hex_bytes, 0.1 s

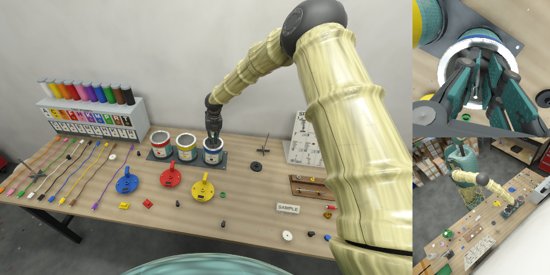R 36 668 700, 0 100 -1, 100 0 10, 14. Base. Camera 817, 0 68 73, 100 0 0

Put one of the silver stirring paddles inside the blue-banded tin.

8027FB7DE800800800E01800800800
